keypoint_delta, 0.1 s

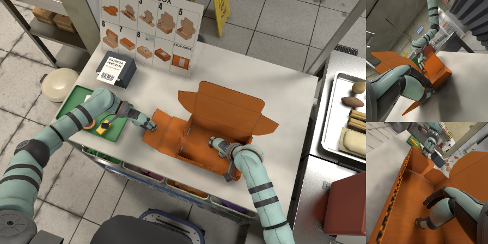R 107 961 276, -5 100 6, -63 -8 77, 34, tips 13 16 105, 18 63 105, 3 63 105. L -137 940 356, 44 89 -15, -84 46 29, 0, tips 14 -34 103, 18 -45 105, 7 -47 105. Base. Camera 978, -2 93 38, 100 2 0

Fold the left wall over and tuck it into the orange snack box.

R501512498500500499495498505t501497500i500500500m500500500 L501500501493504500501500498t504468480i499522487m497514492 B500500500
